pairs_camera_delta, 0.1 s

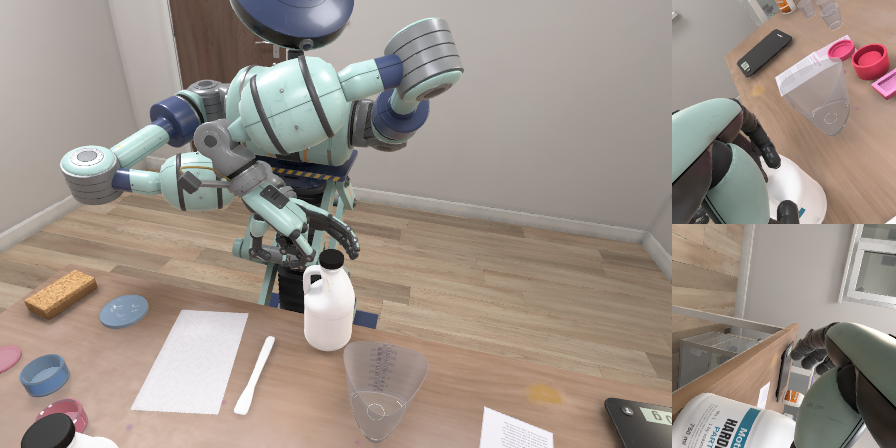R -31 72 772, 18 88 -44, 97 -9 22, 96, tips 15 -23 117, 21 116 118, 4 117 120, -13 117 115. L -91 69 626, -6 84 53, -95 -22 24, 19, tips 16 -23 107, 17 -71 108, 6 -44 74, -10 -41 66. Camera 1348, 5 -85 -53

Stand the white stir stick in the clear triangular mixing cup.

R: position x=+0 y=+0 z=+0 grip=-1 thumb thumb_x=+0 thumb_y=+0 thumb_z=+0 index index_x=+0 index_y=+0 index_z=+0 middle middle_x=+0 middle_y=+0 middle_z=+0 ring ring_x=+0 ring_y=-1 ring_z=+0 | L: position x=-17 y=+38 z=+36 rotation rx=+0.1 ry=-2.9 rz=-1.1 grip=-4 thumb thumb_x=+0 thumb_y=-2 thumb_z=-1 index index_x=+0 index_y=+4 index_z=-1 middle middle_x=+0 middle_y=+0 middle_z=-2 ring ring_x=+0 ring_y=+0 ring_z=-1
